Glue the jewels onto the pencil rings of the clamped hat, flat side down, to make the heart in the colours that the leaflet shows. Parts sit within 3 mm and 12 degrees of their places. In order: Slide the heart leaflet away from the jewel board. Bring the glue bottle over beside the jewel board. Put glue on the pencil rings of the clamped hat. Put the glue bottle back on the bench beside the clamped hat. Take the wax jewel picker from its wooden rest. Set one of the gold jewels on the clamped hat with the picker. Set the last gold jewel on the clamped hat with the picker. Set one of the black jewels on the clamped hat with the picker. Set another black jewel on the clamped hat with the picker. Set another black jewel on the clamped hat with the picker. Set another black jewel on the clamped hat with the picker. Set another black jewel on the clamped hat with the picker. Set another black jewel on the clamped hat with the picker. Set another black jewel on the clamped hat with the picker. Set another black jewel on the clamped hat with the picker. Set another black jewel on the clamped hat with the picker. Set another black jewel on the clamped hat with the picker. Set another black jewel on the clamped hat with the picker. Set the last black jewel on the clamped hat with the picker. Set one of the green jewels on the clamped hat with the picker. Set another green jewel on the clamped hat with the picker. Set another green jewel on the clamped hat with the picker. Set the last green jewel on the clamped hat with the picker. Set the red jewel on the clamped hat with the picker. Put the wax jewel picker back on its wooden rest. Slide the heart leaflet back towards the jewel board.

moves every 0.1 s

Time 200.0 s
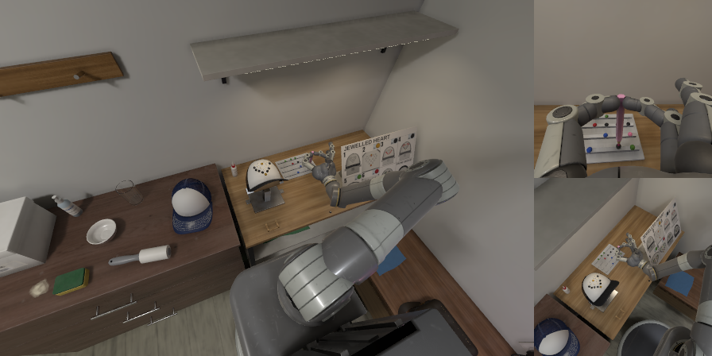C553 R560698438473500596596500527003t500483658i530594676m500509661r470595677e604612330

R500494500
R500496500
hold
hold
hold
R494493499500497497500
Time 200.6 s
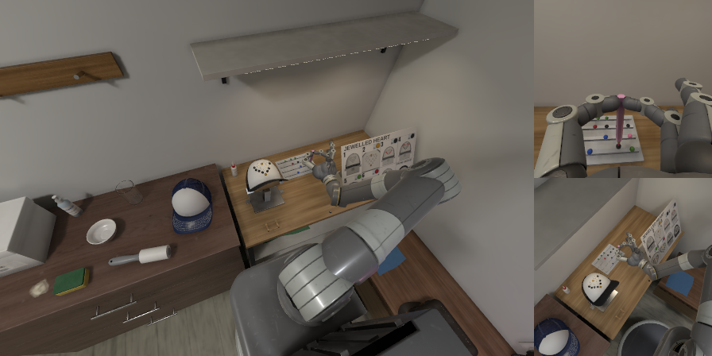C553 R560697438473500596596500527003t500483658i530594676m500509661r470595677e604611329

R486485496501494494500
R474475491501490491500
R465467487500486488500
R462460485498484487500
R461457484497482489500e470434500
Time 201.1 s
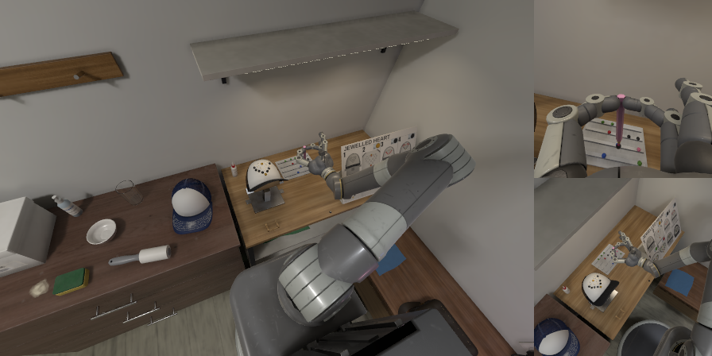C553 R545682432454507589587483546003t500483658i530594676m500509661r470595677e597590330

R463454484495481493500
R466453485493482497500
R470452486491483503500
R473454487489484509500
R478459489488487517500
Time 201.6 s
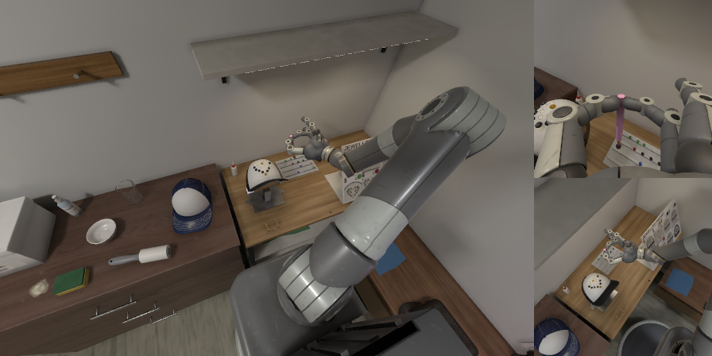C553 R526657424429518568568492573003t500483658i530594676m500509661r470595677e583561325

R481466491488489524500
R482478492490491528500
R482491493491493529500
R484503494493496525500
R487511495496498519500
